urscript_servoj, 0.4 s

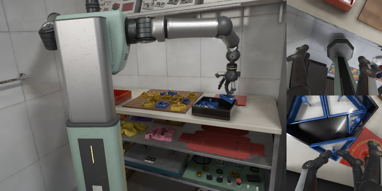R joints 80 89 -98 72 -68 8 60, 383 -698 119, 9 3 -100, 96 25 10, 10, tips 0 -15 145, 23 89 139, 0 13 146, -23 89 139. L joints 113 28 -127 132 -58 -1 -85, 371 135 166, 0 0 -100, -4 -100 0, 126, tips 0 76 145, 23 -74 147, 0 -74 147, -23 -74 147. Torso joints 786. Base. Camera -952 -377 495, 95 16 -27, 15 -99 -7
servoj([1.3921, 1.5481, -1.7045, 1.2508, -1.1876, 0.1479, 1.0386]) # right
rq_move(235) # right
set_thumb([0.000, -0.015, 0.145]) # right
set_index([0.023, 0.089, 0.139]) # right
set_middle([0.000, 0.013, 0.146]) # right
set_ring([-0.023, 0.089, 0.139]) # right
servoj([1.9711, 0.4873, -2.2156, 2.3077, -1.0066, -0.0256, -1.4848]) # left
rq_move(0) # left
set_thumb([0.000, 0.076, 0.145]) # left
set_index([0.023, -0.074, 0.147]) # left
set_middle([0.000, -0.074, 0.147]) # left
set_ring([-0.023, -0.074, 0.147]) # left
set_torso([0.786])
set_base([0.000, 0.000, 0.0000])

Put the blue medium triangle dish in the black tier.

servoj([1.3233, 1.4904, -1.7381, 1.1771, -1.1106, 0.1843, 1.0249]) # right
rq_move(255) # right
set_thumb([0.000, -0.011, 0.144]) # right
set_middle([0.000, 0.008, 0.144]) # right
set_ring([-0.023, 0.089, 0.140]) # right
set_base([0.000, 0.000, -0.0004])
